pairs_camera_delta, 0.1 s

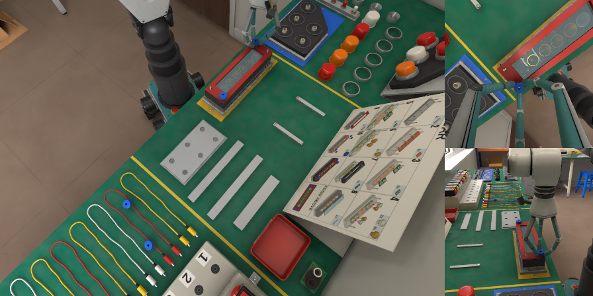R 112 -359 802, 1 36 93, -94 -30 13, 19, tips 0 -16 198, 16 4 199, -12 10 199. Base. Camera 1483, -1 -36 -93

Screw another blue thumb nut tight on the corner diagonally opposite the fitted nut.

position x=+0 y=+0 z=+0 rotation rx=+0.1 ry=+3.9 rz=+10.3 grip=-15 thumb thumb_x=+0 thumb_y=+12 thumb_z=-4 index index_x=-23 index_y=-1 index_z=-7 middle middle_x=+12 middle_y=-17 middle_z=-7 | base forward=+0 left=+0 turn_left=+0.0
